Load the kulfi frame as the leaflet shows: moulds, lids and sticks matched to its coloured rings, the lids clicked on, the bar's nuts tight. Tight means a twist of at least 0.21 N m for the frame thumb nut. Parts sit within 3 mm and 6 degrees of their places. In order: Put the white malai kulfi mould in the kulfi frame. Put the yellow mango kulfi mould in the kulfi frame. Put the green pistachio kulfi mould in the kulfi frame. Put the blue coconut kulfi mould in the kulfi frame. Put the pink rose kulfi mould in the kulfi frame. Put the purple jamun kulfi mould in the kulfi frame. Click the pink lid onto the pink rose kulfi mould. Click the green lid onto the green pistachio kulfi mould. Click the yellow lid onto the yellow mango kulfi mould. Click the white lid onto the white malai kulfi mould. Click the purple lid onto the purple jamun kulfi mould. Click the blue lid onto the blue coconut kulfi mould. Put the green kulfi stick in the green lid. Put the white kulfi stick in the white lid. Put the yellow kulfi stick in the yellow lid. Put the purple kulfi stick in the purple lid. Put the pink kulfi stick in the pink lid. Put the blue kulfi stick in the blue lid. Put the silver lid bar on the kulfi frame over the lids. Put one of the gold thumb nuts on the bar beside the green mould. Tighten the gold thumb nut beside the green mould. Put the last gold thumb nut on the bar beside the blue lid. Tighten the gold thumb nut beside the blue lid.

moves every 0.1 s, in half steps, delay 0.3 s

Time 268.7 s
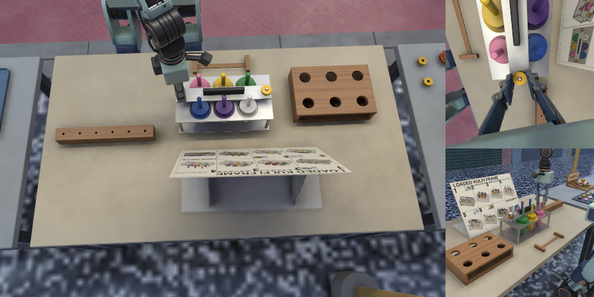C572 R474716364500600500514500401028e443579412

R502498500500606500500
R502498500498606500500
R502498500498604500500
R502498498500606500500
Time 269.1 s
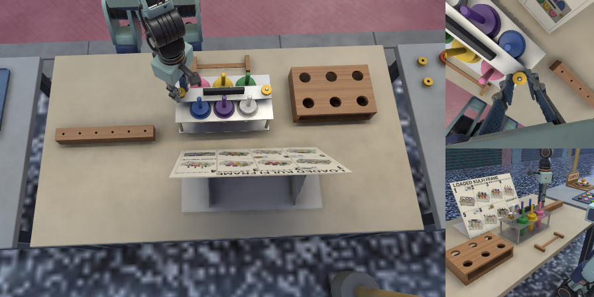C572 R474717364500600500439500421028e448578414

R502498498500606500500
R502498500498604500500
R502498500498606500500
R502498500500606500500
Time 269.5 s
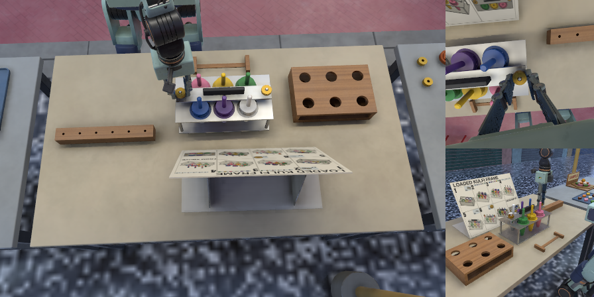C572 R474717364500600500401500489028e453578415

R502498500500604500500
R502498500500604500500
R502498500500604500500
R502498500500606500500
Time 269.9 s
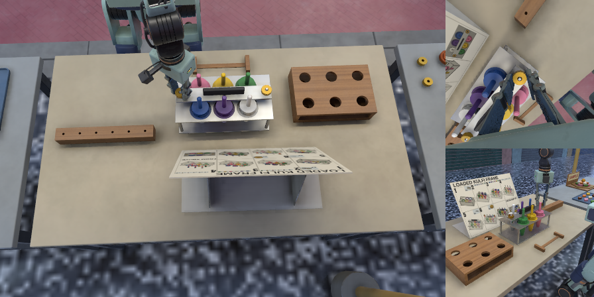C572 R474717364500600500429500571028e459578417

R502498500500606500500
R502498500500604500500
R502498502500606500500
R502498502500598500500
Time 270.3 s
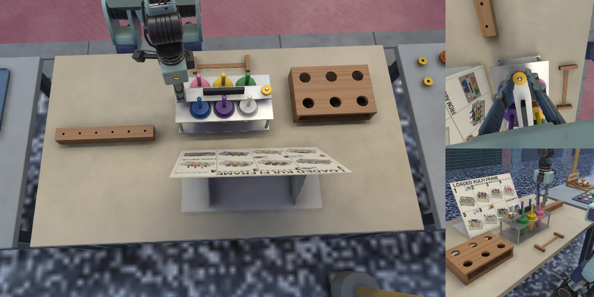C572 R474717364500600500501500600028e464578419

R502498502500560500500
R502498502500522500500
hold
hold
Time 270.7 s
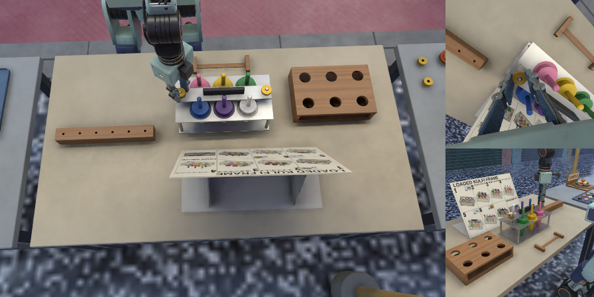C572 R474717363500600500563500577028e468579420

R502498502500498500514
R502498502500498500512
hold
hold
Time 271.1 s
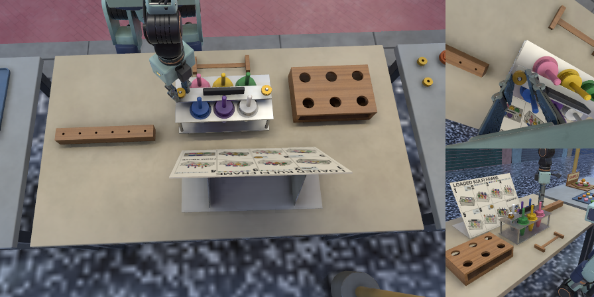C572 R474717363500600500571500571028e469579421

R500500500500492500500
R500500500500454500500
R500500500500412500500
R498500500500392500500
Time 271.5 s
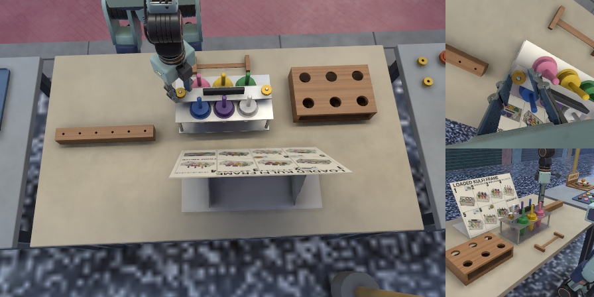C572 R474716364500600500570500571040e469579421

R498500500500390500500
R500500500500390500500
R500500500500390500500
R500500500500390500500
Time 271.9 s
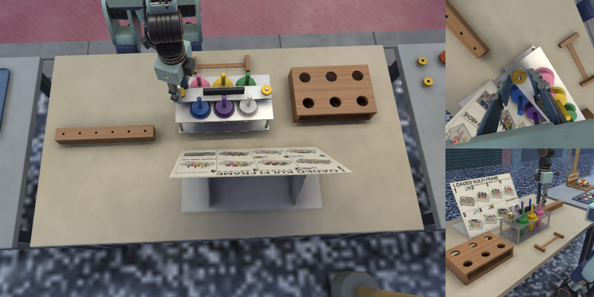C572 R474716364500600500512500599040e464578419

R500500500500392500500
R500500500500390500500
R498500500500390500500
R498500500500390500500
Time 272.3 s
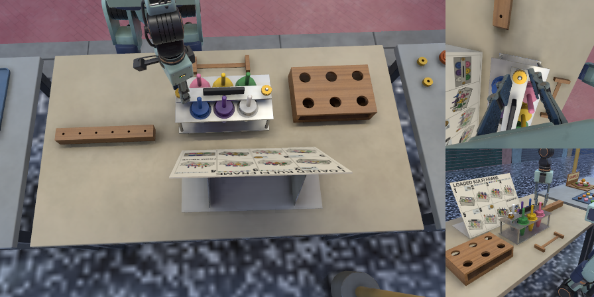C572 R474716364500600500443500582040e460578418

R500500500500392500500
R500500500500392500500
R500500500502390500500
R500500500502390502500
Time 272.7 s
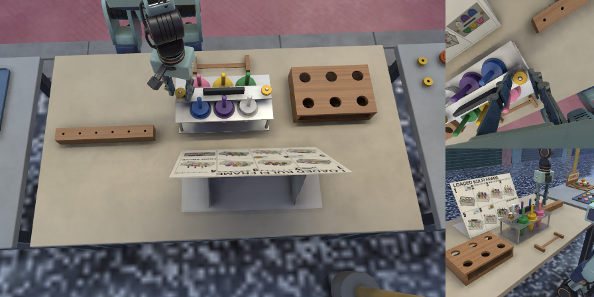C572 R474716364500600499401500512040e455577416

R500500498500390500500
R500500500500392500500
R500500500500392500500
R500500500500388500500
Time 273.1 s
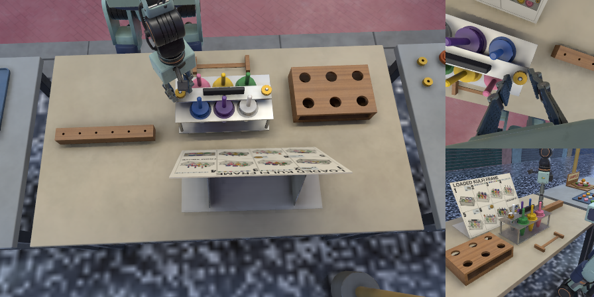C572 R474716364500600500425500434040e450578414

R500500500500392500500
R500500500500392500500
R500500500500390500500
R498500500500390500500
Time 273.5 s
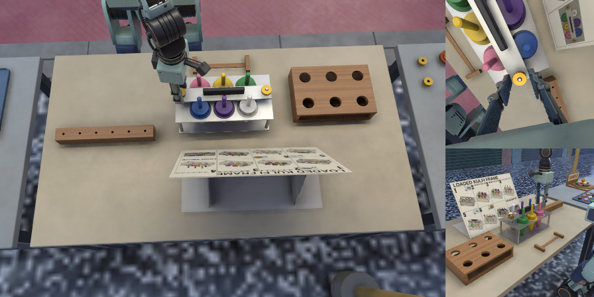C572 R474716363500600500498500400040e444578412

R498500500500394502500
R500500500500418502500
R502500500500446500500
R500500500500472500500
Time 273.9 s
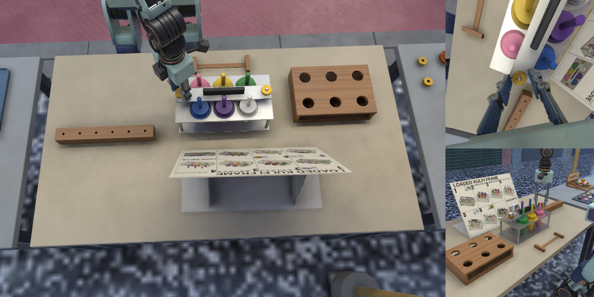C572 R474716364500600500579500439040e437580410

hold
hold
R500500500502502500481
hold
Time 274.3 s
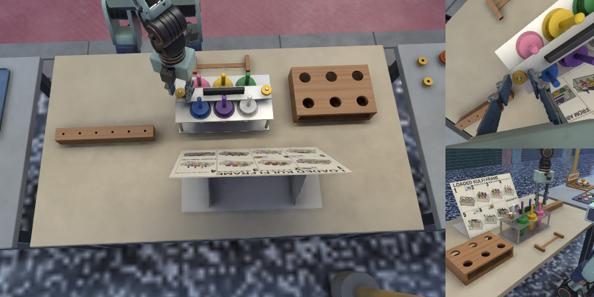C572 R474716364500600499595500470040e435580409

hold
hold
hold
hold
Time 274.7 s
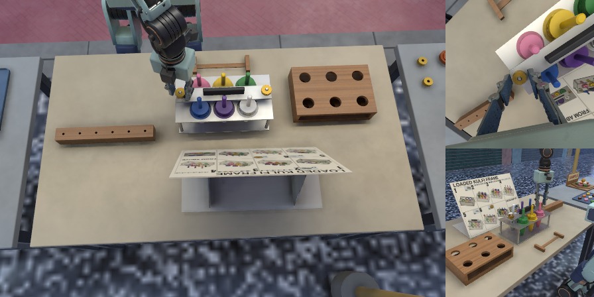C572 R474716364500600500595500470029e435581408

R500500500498508500492
R500500500498544500500
R500500500500584498500
R502500500500602498500
